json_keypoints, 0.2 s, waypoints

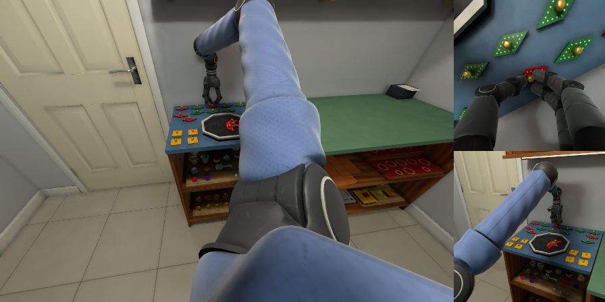R 644 -994 812, 1 0 -100, 100 -3 1, 8, tips 0 -15 177, 15 15 178, -15 15 178. Base. Head -64 39. Camera 92 -86 1271, 34 -69 -64, -90 -44 0
{"arm": {"points": [643.1, -993.7, 932.3, 630.3, -993.2, 812.2, 658.2, -993.9, 812.5], "thumb": [0.0, -15.4, 176.9], "index": [15.2, 15.3, 178.0], "middle": [-15.2, 14.9, 178.3]}, "base": [0.0, 0.0, 0.000], "head": [-1.112, 0.680]}

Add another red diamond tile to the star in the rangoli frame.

{"arm": {"points": [643.7, -993.9, 930.9, 634.7, -993.6, 810.8, 655.3, -994.1, 811.1], "thumb": [0.0, -11.9, 176.9], "index": [15.2, 12.2, 178.0], "middle": [-15.2, 9.3, 178.3]}}
